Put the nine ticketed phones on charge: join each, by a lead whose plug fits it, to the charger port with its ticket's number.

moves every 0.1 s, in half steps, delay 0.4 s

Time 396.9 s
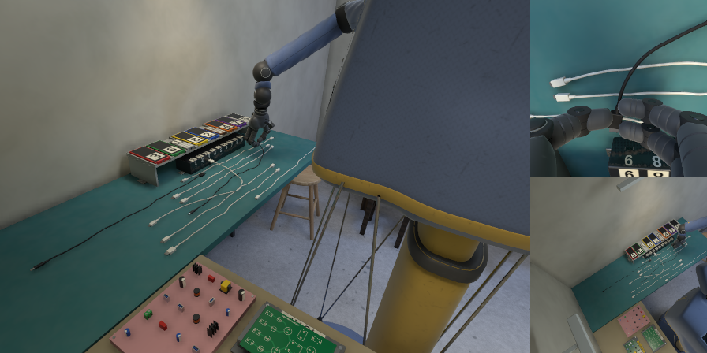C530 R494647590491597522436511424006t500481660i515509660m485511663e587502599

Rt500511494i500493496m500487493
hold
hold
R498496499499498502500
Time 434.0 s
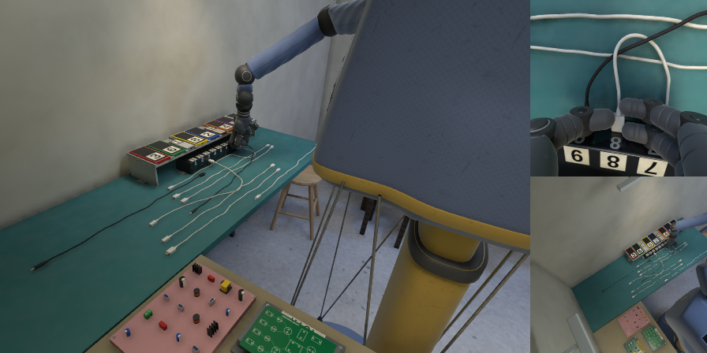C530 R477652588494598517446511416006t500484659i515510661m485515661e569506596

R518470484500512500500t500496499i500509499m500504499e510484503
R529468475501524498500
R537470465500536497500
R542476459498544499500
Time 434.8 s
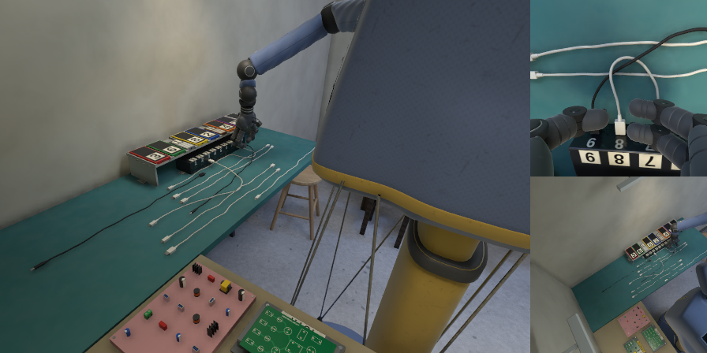C530 R483645583497598518433511427021t500477658i515521660m485521660e573503597

R542500452500560497500
R541504454500560497500
R544508453498558499500
R543510455498558499500
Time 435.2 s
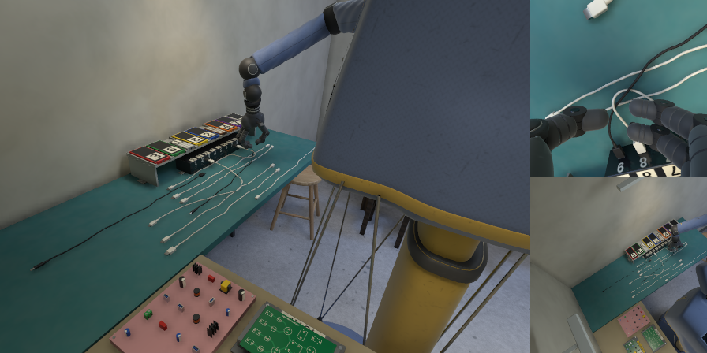C530 R493642574505598517409512461021t500477658i515521660m485521660e574504597

R541512453498554499500e507518498
R535512454498548499500e508514499
R531512456498540499500e508514499
R526510462500532500500
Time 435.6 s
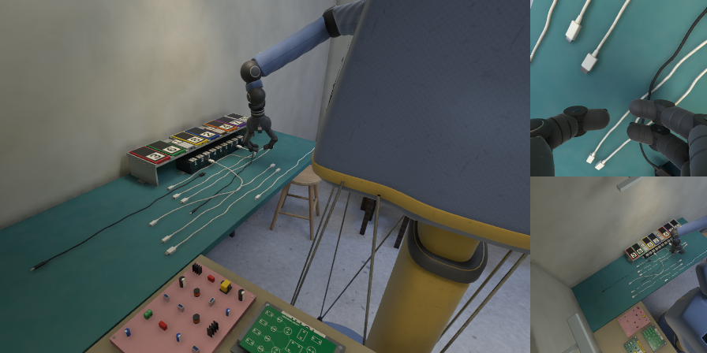C530 R504644562514598512401512511020t500478658i515521660m485521660e575508597

R519506471500522500500
R511504481498512499500
R505502488
hold
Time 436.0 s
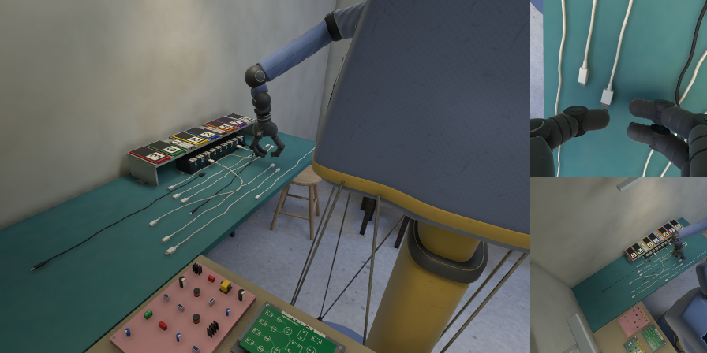C530 R511647554517598506410513541020t500478658i515521660m485521660e576510597

hold
hold
R501508498500500503500
R503518497
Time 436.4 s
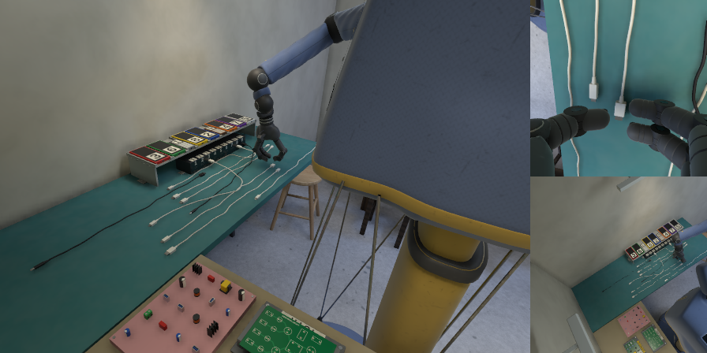C530 R514649549518598504415514551020t500478658i515521660m485521660e577512597

R504524498502498501500
R501524498
R501520498500498500500
R500514497
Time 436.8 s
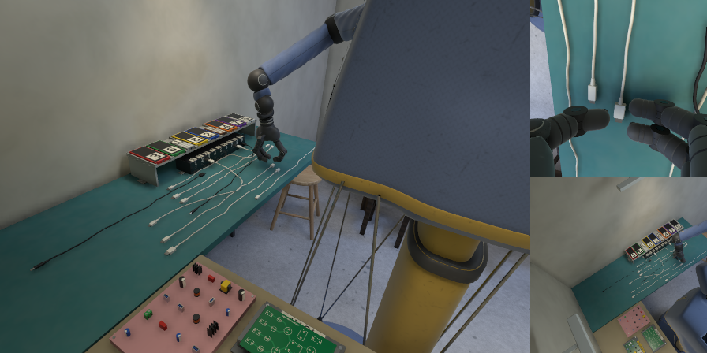C530 R514651549517598504415513551020t500478658i515521660m485521660e577513597

R500510497
R501504498
R501500498
hold
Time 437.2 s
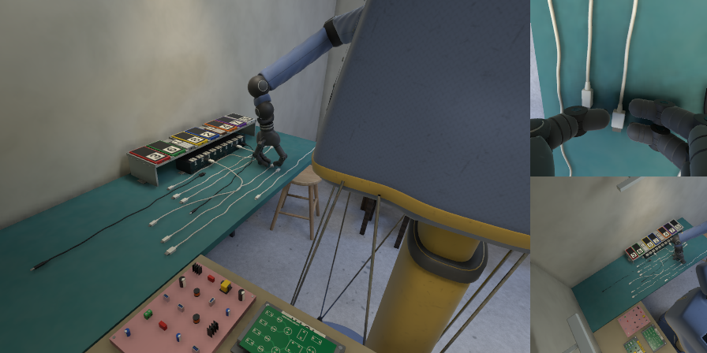C530 R514656550517598504414513549020t500478658i515521660m485521660e576516596

hold
R501500496t500504500i500496500m500495500
hold
R499500494t500504500i500496501m500495500
R501500496t500503500i500496501m500495500
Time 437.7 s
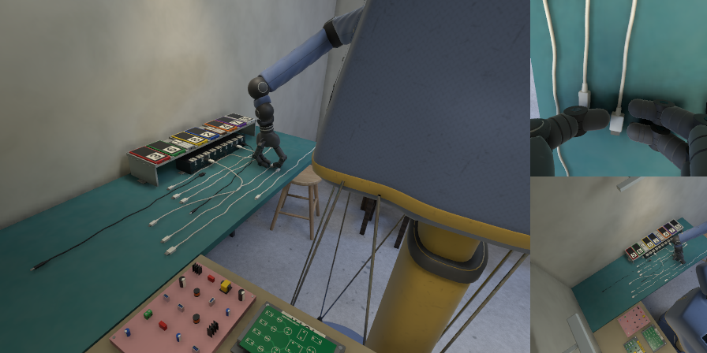C530 R514657550517598504414513549020t500478658i515520659m485521660e576517596

Rt500498500i500496501m500495500
Ri500496501m500495500
Ri500496501m500500499
Ri500496501m500502500
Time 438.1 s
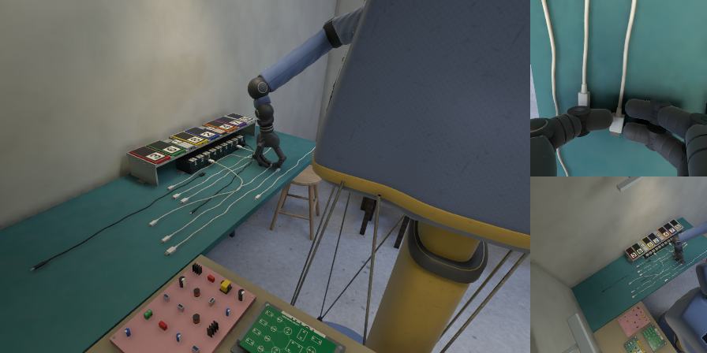C530 R514657549517598504414512549011t500483658i515516659m485516660e576517596

Ri500496501m500502500
Ri500496500
Rt500505499i500498499m500496499
Rt500510496i500496497m500492497
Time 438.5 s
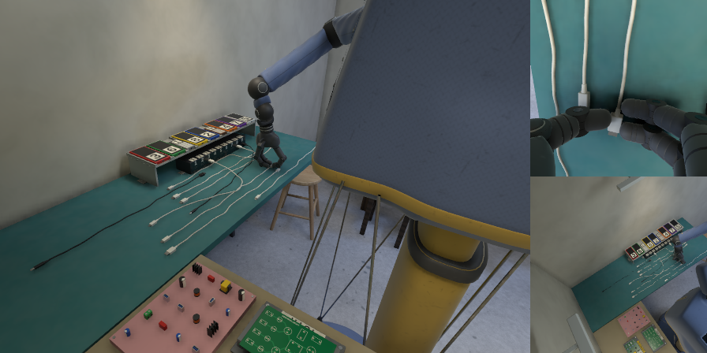C530 R514657549517598504414512549010t500480658i515511660m485513660e576517596

Ri500496497
R500496497t500508497i500496498m500494497
R500488497m500493497
R500478497500498500500t500509496i500494497m500492496
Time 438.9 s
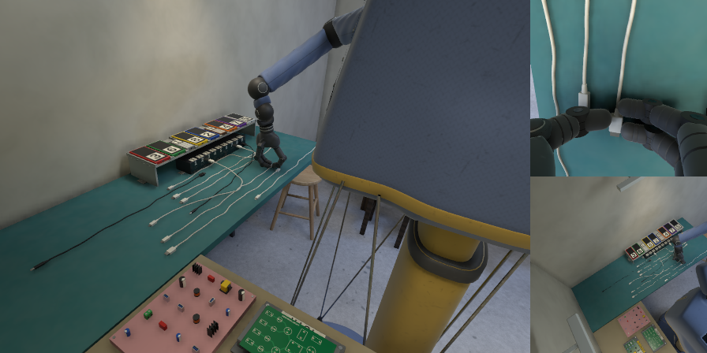C530 R514657549517598504414513549007t500482658i515509659m485513660e576517596

R495464496500488500500i500493496m500491496e502478504
R487456497502478501500t500510495e493476502
R473456501502466501500e480476499
R459462505501456498500t500511495i500492496m500489495
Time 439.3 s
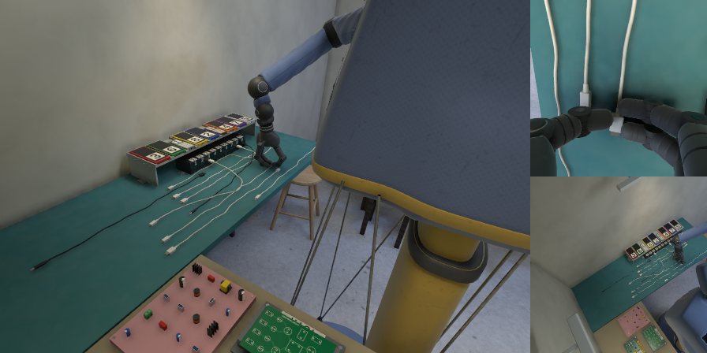C530 R514655549517598504414513549006t500483658i515509660m485514661e577516596

R451472512501450498500
R446482515502444501500t500512494i500490495m500488494
R445490517502442501500
R448494516502442501500t500513492i500489493m500487493e471490494
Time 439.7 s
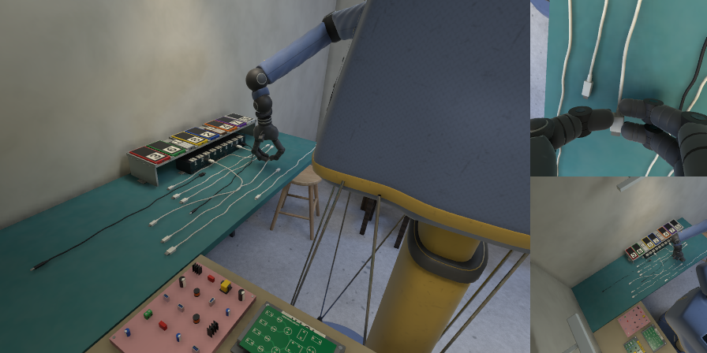C530 R508647550515599509404512526006t500483659i515510660m485514661e572510597

R448498519503442503500e480492496
R449500520503442503500e488496498
R449502520502442501500e494498501
R448502522500444503500e496496499
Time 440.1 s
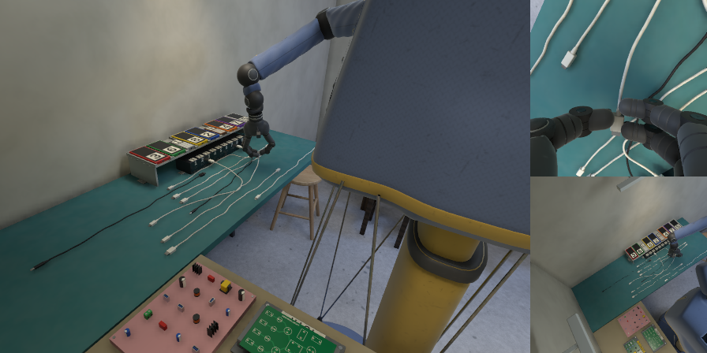C530 R497645554510598514401512488006t500483659i515509661m485514661e567509596

R450504523500448503500e497494500
R452506523500452503500
R459510521500460503500
R466510516500470503500
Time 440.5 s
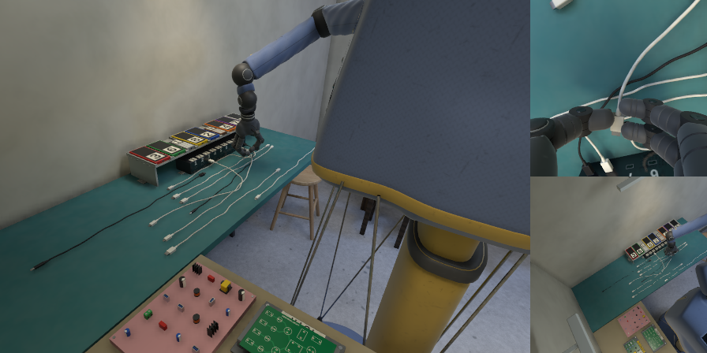C530 R485645559502598518416511446006t500483659i515509661m485514661e562507595

R477510512502480501500
R486508507502486501500
R493504502
R498498499
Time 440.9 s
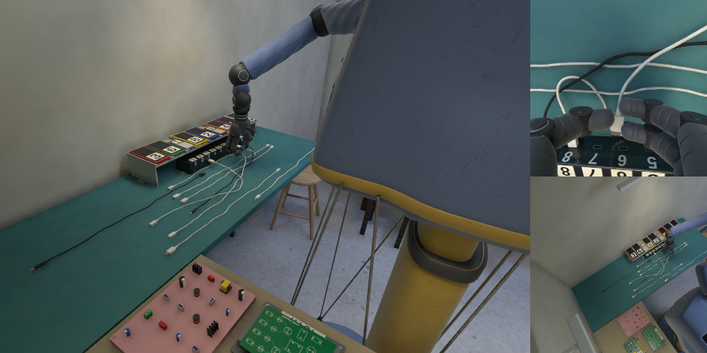C530 R475648565495598517439510422006t500483659i515509661m485514661e560506595

hold
hold
R498496499500498500500
R494498501500496500500
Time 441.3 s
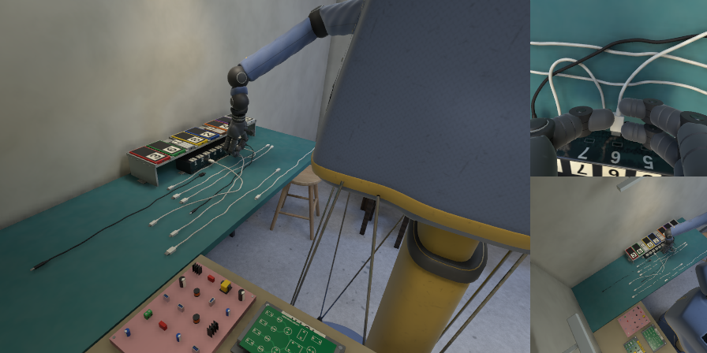C530 R472650566493598517446510417006t500483659i515509661m485514661e559507594

R490498502500494500500
R488498505499494502500
R486498507499494502500
R489498507
R490500502500498500500e491498498
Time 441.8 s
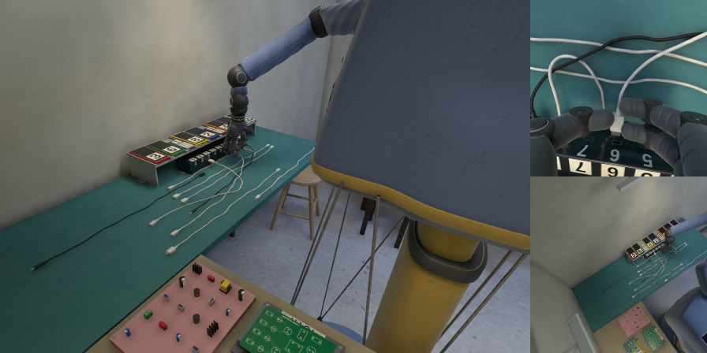C530 R471650567493598517447510416006t500483659i515509661m485514661e559507594

R493502502
R493502502
R496502502
hold
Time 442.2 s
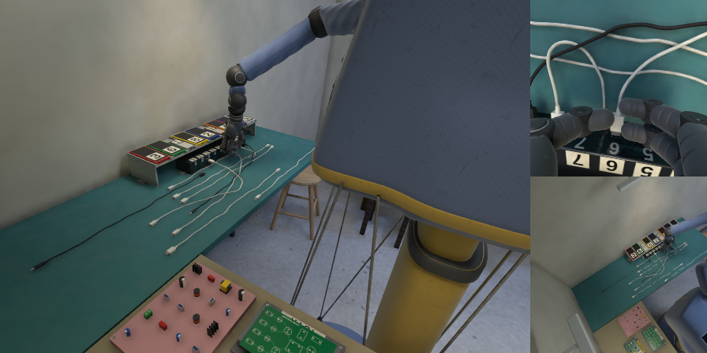C530 R468650569492598515450509414006t500483659i515509661m485514661e559508594

R498498499
R496498499
R494496501
hold
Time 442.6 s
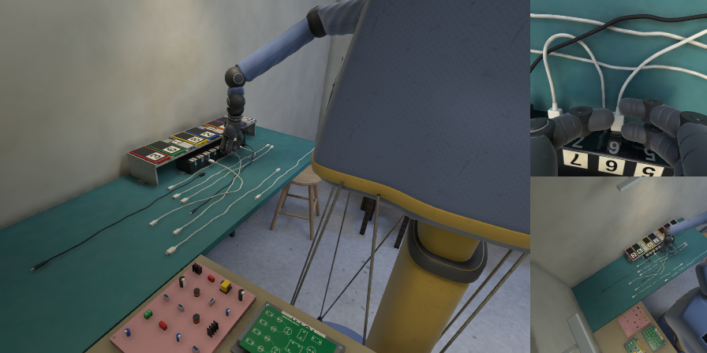C530 R467651569492598515451509414006t500483659i515509661m485514661e557507594

hold
R497498500495500503500t500515491i500487492m500485492
R496498502493500505500t500519488i500484490m500481490
R494498501504500498500t500520487i500483489m500481489
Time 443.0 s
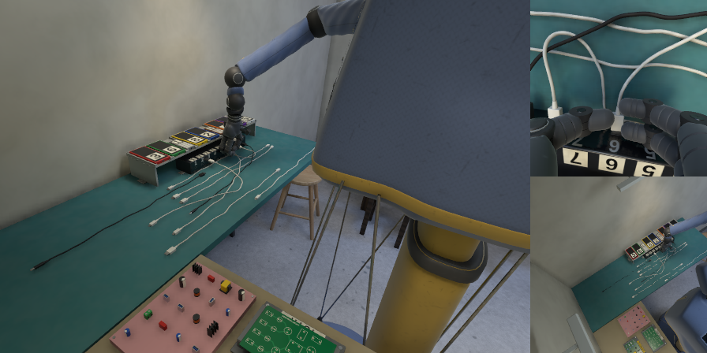C530 R467651570492598515451509414006t500483659i515509661m485514661e557507594

R493498499513500490500
R493498499504500495500
R494496501492500506500
R499496502493500505500t500521486i500487492m500480489
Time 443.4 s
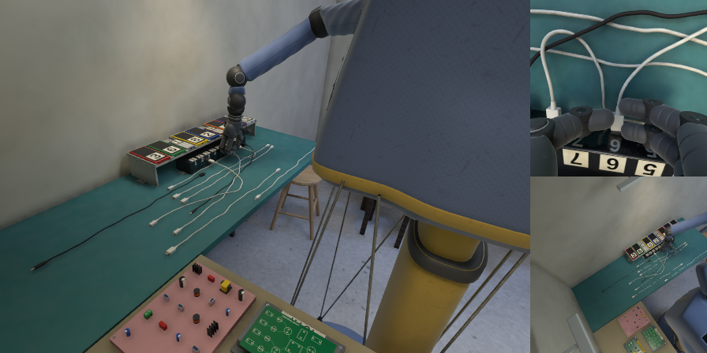C530 R466651570490599513451507413006t500484659i515509661m485514662e559508594

R500496500501500498500i500494497m500477487
R497498497504500498500
R497498497
hold
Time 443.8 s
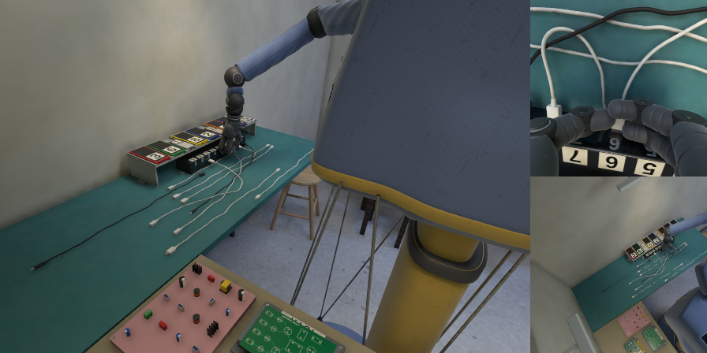C530 R466651570491599514451508413000t500485659i515498654m485516662e558508594

hold
hold
R497498500t500520486i500494496m500475486
R496498502
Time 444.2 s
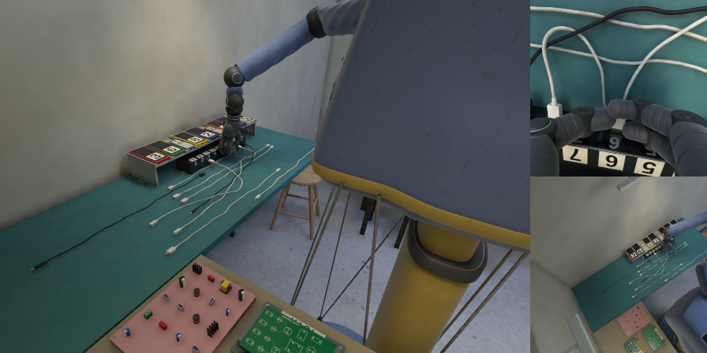C530 R466651570492598515451509413000t500486659i515498655m485516663e557508593

R493498502
R492498504
R491498505
hold
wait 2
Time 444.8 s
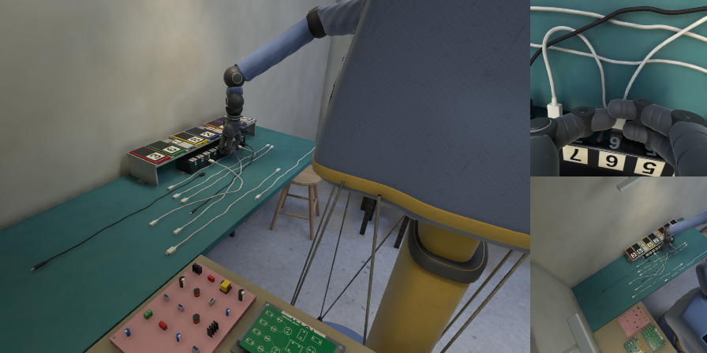C530 R466651570492598515451509413000t500486660i515498655m485516663e557508593

hold
hold
R499498502502492501500
R502498501505482504500e510494503
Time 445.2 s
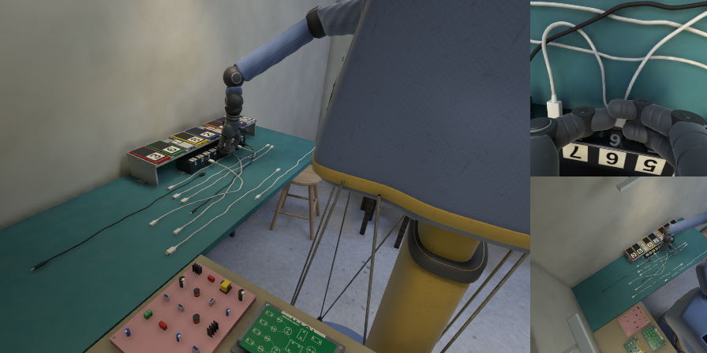C530 R465651571491598515451509413000t500486660i515498655m485516663e556508593

R500498503503478505500
R497496503503478505500
R495496503503486505500
R493496502
R493496502t500519487i500493496m500474484
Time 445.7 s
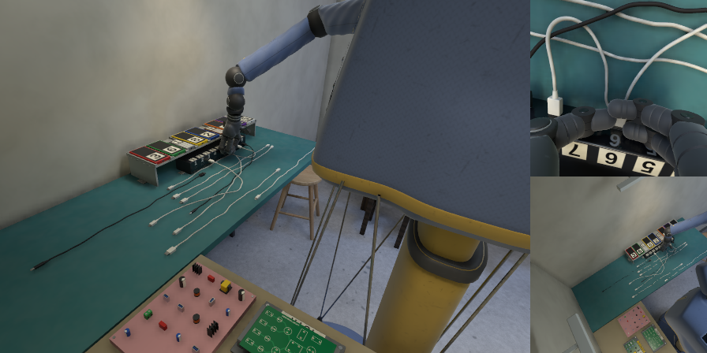C530 R465651571488598516459510409000t500486660i515498655m485516663e558507594

hold
hold
hold
hold
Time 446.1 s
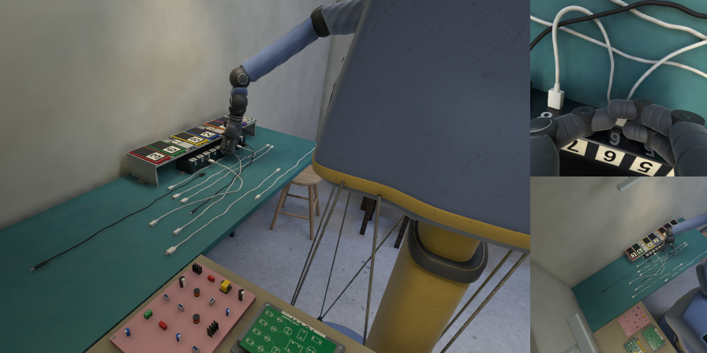C530 R465651572484597516467510406000t500486659i515498655m485516664e561507595

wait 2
R495496503
hold
R496496505
Rm500473483
R496496505
hold
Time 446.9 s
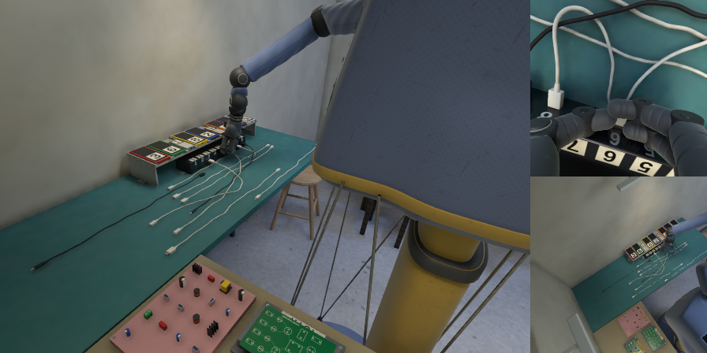C530 R465651572484597516467510406000t500486660i515497656m485516664e561507595

R496496505
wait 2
R497496503t500516490i500495497m500476485
R498496499t500513493i500498499m500478488
R500496497503498500500t500510495i500499500m500481489
R500496497504496498500t500509496i500501501m500482490
R504496495505494497500t500508496i500501501
R505496494507494495500t500507496i500502501m500484491
R508498491509494495500t500507496
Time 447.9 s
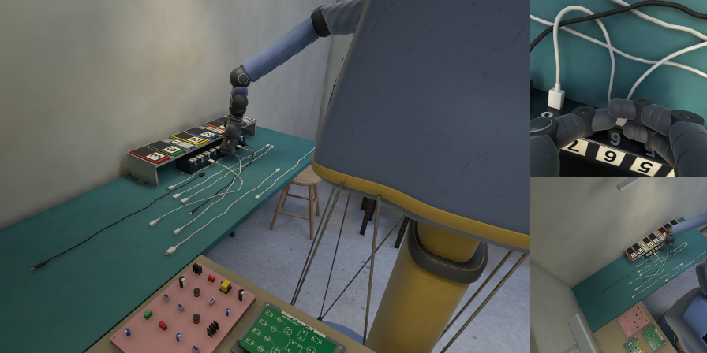C530 R465651572484597516467510406000t500486660i515497656m485516664e562507595

R509498489508494496500i500502501m500486492
Rt500507496
R504496498501500498500
Rt500506496
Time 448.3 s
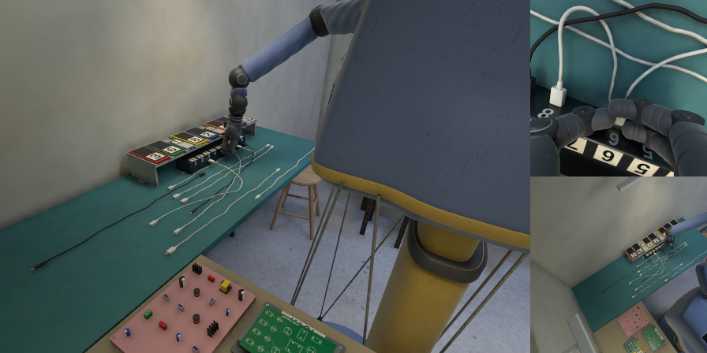C530 R465651572485597519471514405000t500485661i515499657m485515663e559506594

hold
R501496496
R505490494i500501501
R512482489500502500500
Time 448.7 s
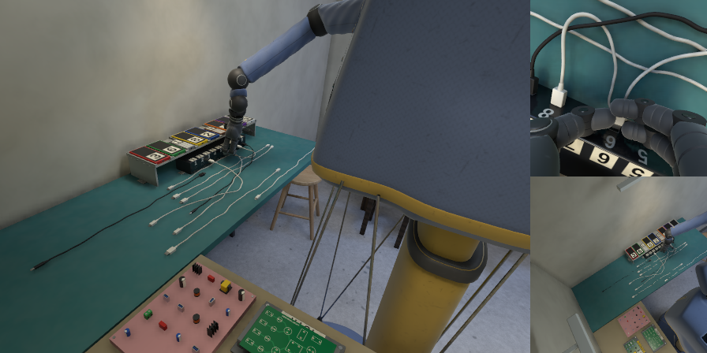C530 R466651571486597522474518405000t500485661i515500658m485515663e558506594

R521474484498508499500i500502501
R531470481497518497500e512488505
R540470476495528496500e510490503
R549472473493536496500e516494503
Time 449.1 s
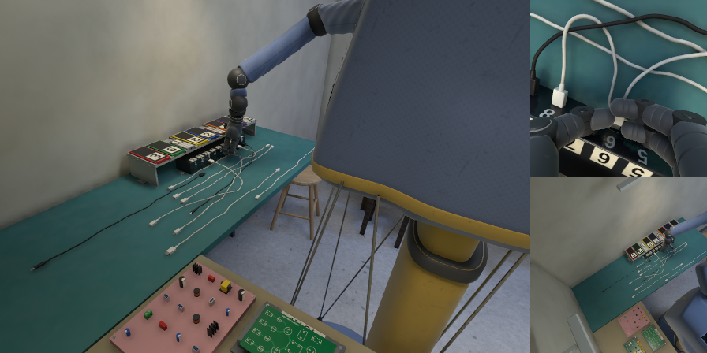C530 R467650570487597522474518405000t500484662i515500658m485514663e559505594

R555478471491544495500e523500506
R561486467490550497500e528502507
R563496471490552497500e530506507
R561502473488554498500e540512508
